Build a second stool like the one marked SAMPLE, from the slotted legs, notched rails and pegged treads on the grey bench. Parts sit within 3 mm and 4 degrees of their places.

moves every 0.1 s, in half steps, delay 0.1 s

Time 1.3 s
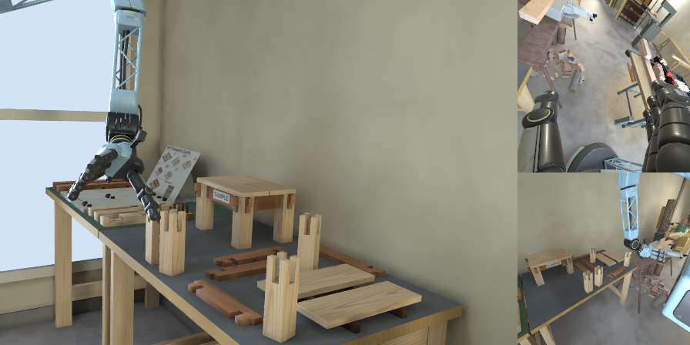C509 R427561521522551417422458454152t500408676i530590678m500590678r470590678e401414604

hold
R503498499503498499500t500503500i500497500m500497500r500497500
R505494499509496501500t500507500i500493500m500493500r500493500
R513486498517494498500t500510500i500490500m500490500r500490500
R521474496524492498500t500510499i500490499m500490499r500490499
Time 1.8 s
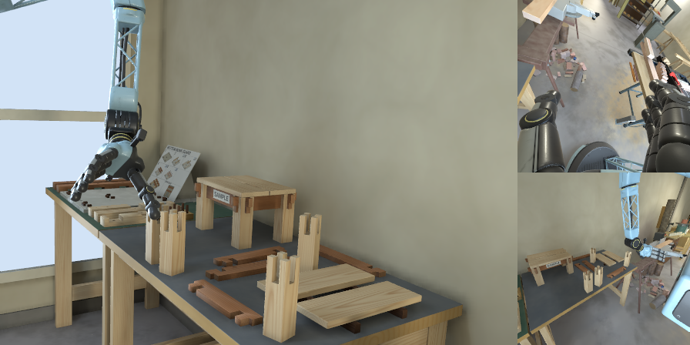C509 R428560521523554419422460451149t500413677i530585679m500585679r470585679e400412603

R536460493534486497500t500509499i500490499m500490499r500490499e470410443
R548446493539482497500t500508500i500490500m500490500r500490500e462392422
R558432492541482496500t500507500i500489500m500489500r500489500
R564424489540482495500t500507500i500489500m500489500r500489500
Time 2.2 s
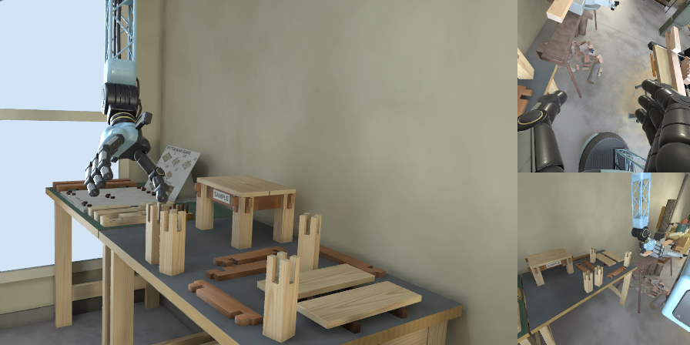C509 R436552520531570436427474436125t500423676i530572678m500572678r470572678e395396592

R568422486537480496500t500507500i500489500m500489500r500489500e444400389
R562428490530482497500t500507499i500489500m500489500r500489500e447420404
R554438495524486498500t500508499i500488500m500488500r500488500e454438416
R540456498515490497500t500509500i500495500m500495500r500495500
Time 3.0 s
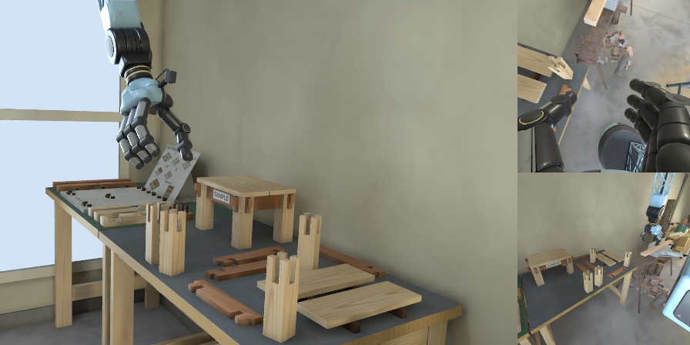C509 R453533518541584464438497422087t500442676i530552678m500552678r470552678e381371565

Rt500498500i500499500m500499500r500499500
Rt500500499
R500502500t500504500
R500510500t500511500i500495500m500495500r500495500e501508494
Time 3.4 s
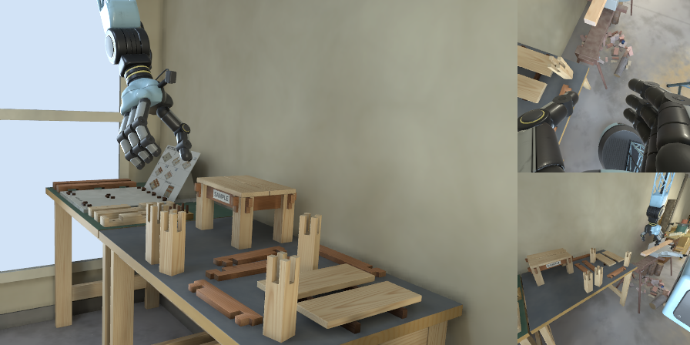C509 R453533518541584464438497422083t500443676i530550678m500550678r470550678e381371564

R500520500t500501500i500499500m500499500r500499500e499518495
R501530498t500501500i500501500m500501500r500501500e499530497
R500536500i500502500m500502500r500502500e497536501
R500544500e501544498
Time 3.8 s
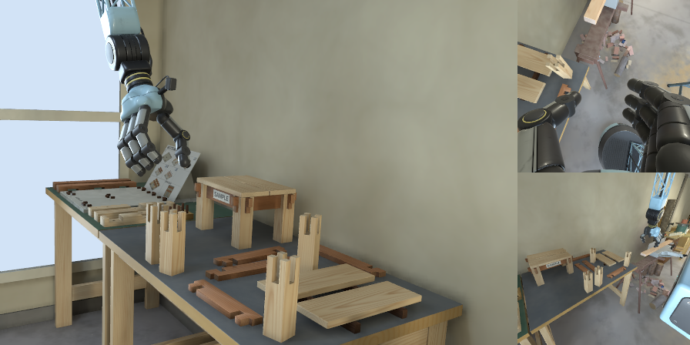C509 R454538518541584464438497422078t500448676i530549678m500549678r470549678e381375564

R500552500e505550496
R500554500e506550494
R500552500e505548496
R499546502e501546498
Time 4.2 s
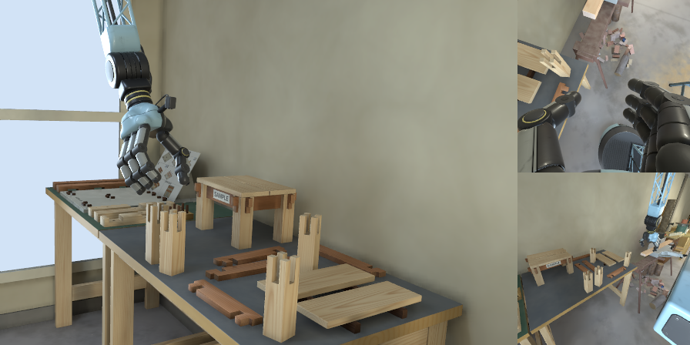C509 R454548518541584464438497422078t500448676i530549678m500549678r470549678e382384563

R499544502e500544500
R500544500e499544497
R500544500e498544499
R500544500e498544499
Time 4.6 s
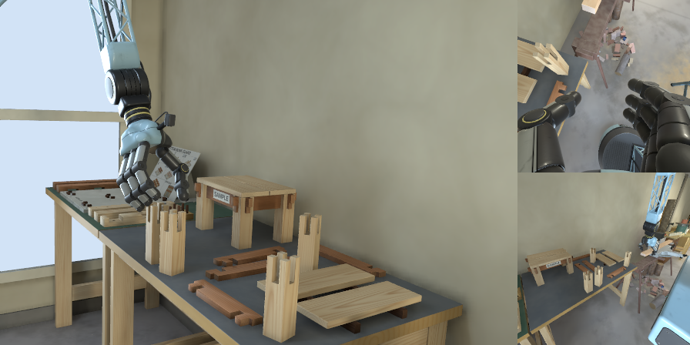C509 R454557518541584464438497422078t500448676i530549678m500549678r470549678e382393563

R500542500e499544502
R500544500e500544500
R500544500e500544500
R498544499e499544502
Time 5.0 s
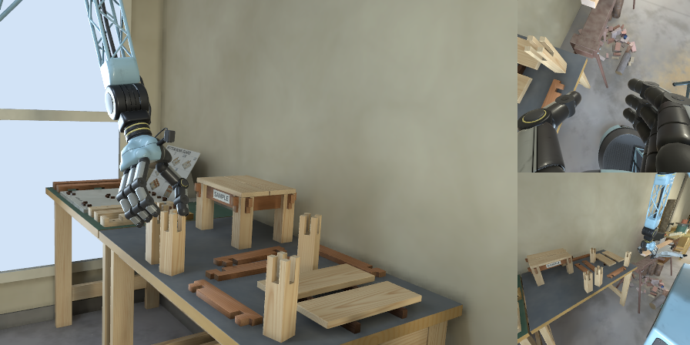C509 R454566518541584464438497422078t500448676i530549678m500549678r470549678e382402563

R498544499e500544500
R500544500e500544500
R500546500e501544498
R500542500e499544502
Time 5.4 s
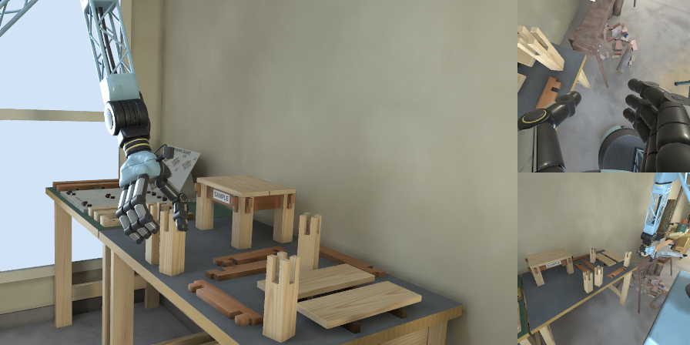C509 R454576518541584464438497422078t500448676i530549678m500549678r470549678e382413563

R499544502e500544500
R499542502e500544500
R500542500e498542499
R500542500e498544499
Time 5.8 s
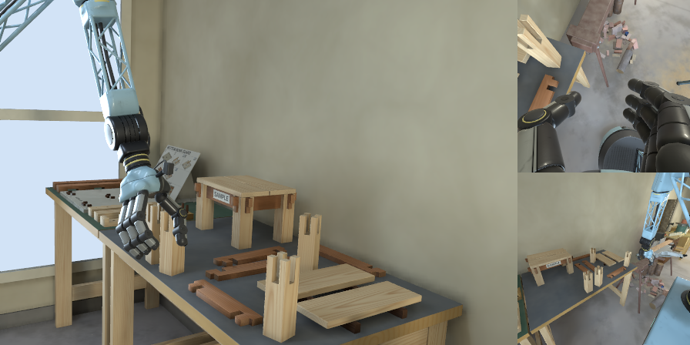C509 R453584518541584464438497422078t500448676i530549678m500549678r470549678e382420563

R500544500e500546500
R500544500e499544502
R500546500e500546500
R500544500e500546500
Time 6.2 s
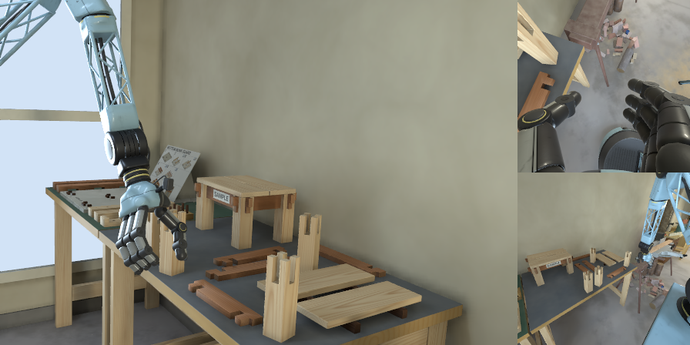C509 R454593518541584464438497422078t500448676i530549678m500549678r470549678e382429563

R500542500e499544502
R500536500e494540506
R500528500e492534507
R500518500e493522505
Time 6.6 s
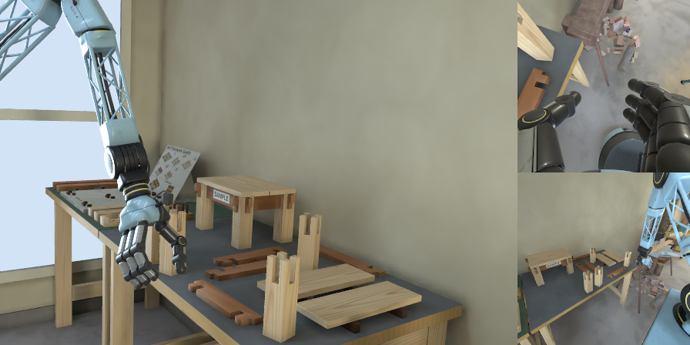C509 R454601518541584464438497422078t500448676i530549678m500549678r470549678e381437563

Re499510502
R498504499
hold
hold
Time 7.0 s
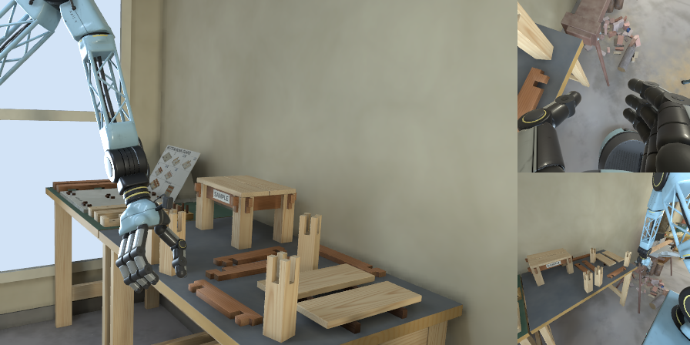C509 R453602518541584464438497422078t500448676i530549678m500549678r470549678e380440564

R500500500
hold
R504494500501498498500
R517482498505496499500
R534464497508494498500
R557446498513492498500
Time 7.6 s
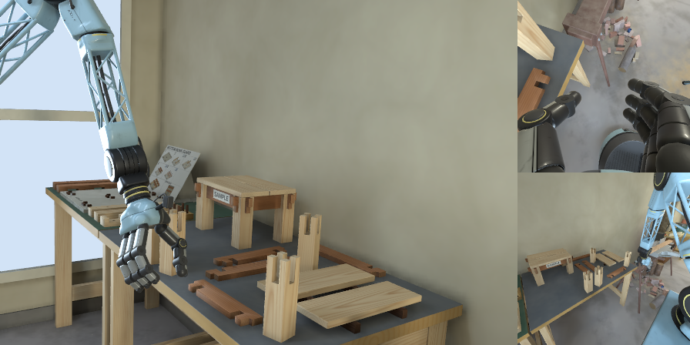C509 R455601518542584465438498421078t500448676i530549678m500549678r470549678e380439562

R569436501512490500500
R575434502512492500500
R577436508509492501500
R580440510507494500500
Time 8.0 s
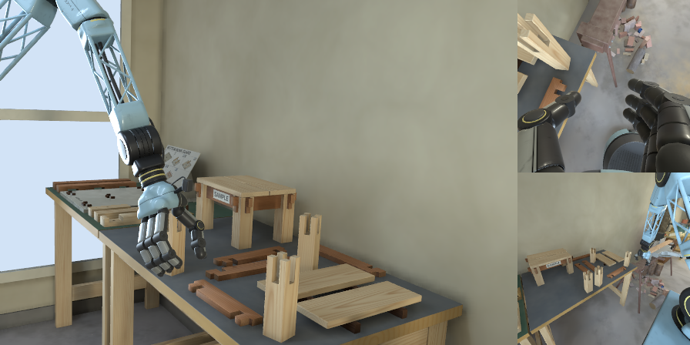C509 R467590518544586474443505418078t500448676i530549678m500549678r470549678e376437566

R585444513e518536585
R592446517502500501500e525546589
R604450528500502504500
R615456533497504505500
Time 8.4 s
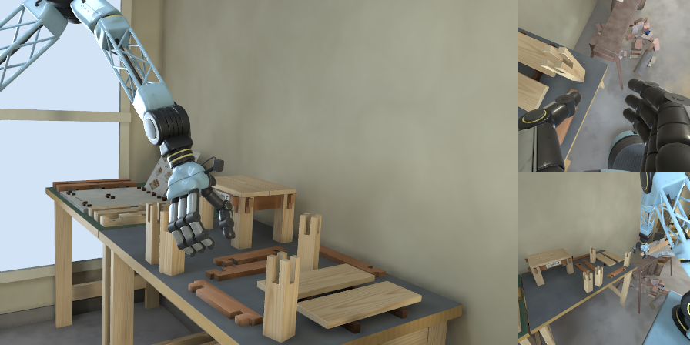C509 R486577522544587479445508417078t500448676i530549678m500549678r470549678e381446586

R620474537497506505500
R615496541496508507500
R607514539496510507500
R590536536497508505500
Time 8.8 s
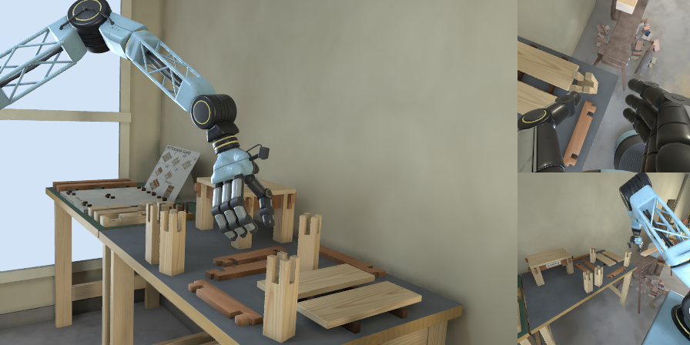C509 R509572529538589475441503420078t500448676i530549678m500549678r470549678e394467599

R568556530498506503500
R539556516499504502500
R518544506
R504524500
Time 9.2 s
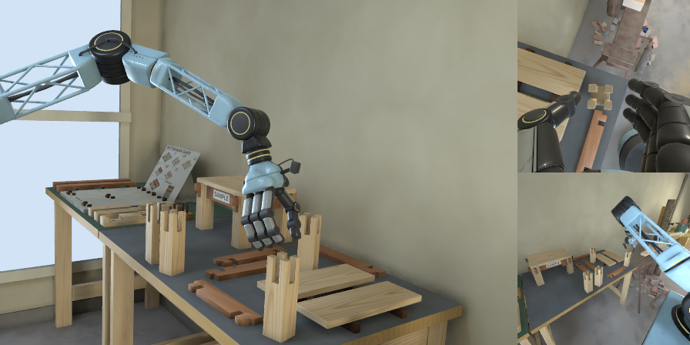C509 R521581534533590473437500422078t500448676i530549678m500549678r470549678e401480601

hold
hold
hold
R497514501
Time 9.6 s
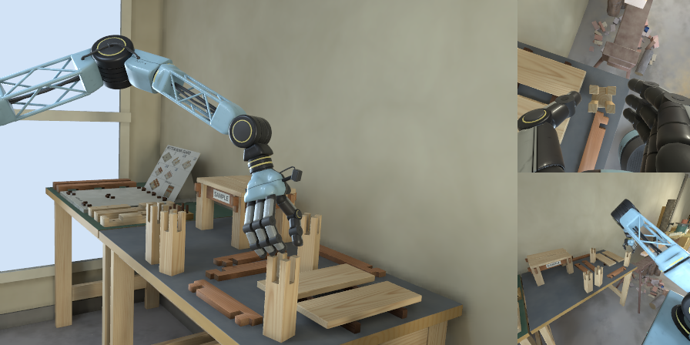C509 R522584534534590473437500422078t500448676i530549678m500549678r470549678e402482600

R498532503
R497556505
R500570504501500498500
R499580502
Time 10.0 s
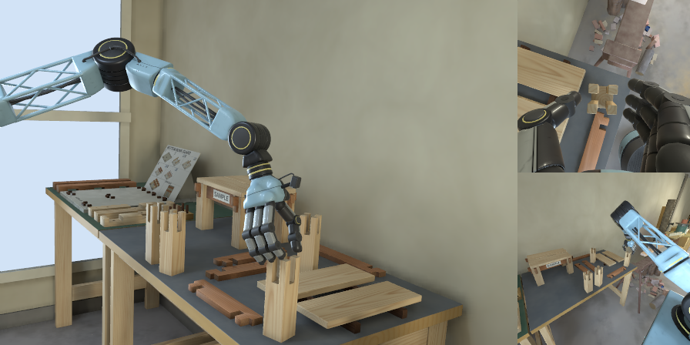C509 R522590535534590473437500422078t500448676i530549678m500549678r470549678e403484601

R500578500
R500566500e515530495
R499552502e510522494
R498532499e507514495
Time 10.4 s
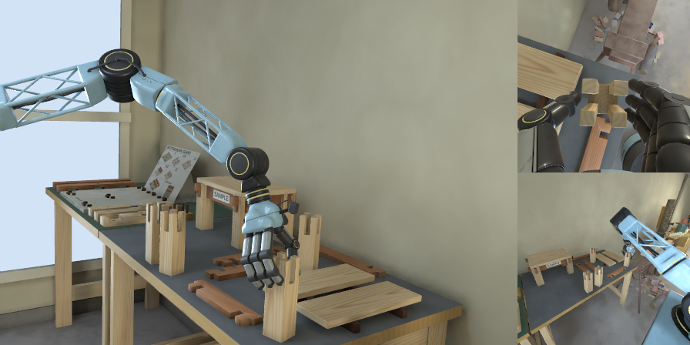C509 R522605535534590473437501422078t500448676i530549678m500549678r470549678e406492600

R498520499e504508498
R500508500e503504499
R500502500e500502500
hold
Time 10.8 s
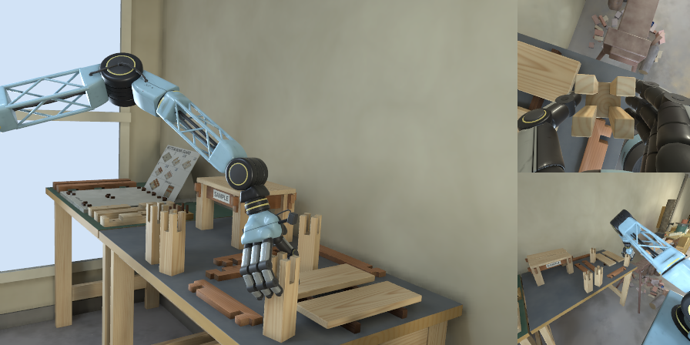C509 R522610535535590473437501422078t500448676i530549678m500549678r470549678e407494600

hold
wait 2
Rt500502500i500498500m500498500r500498500
Rt500505500i500495500m500495500r500495500
Rt500509500i500491500m500491500r500491500
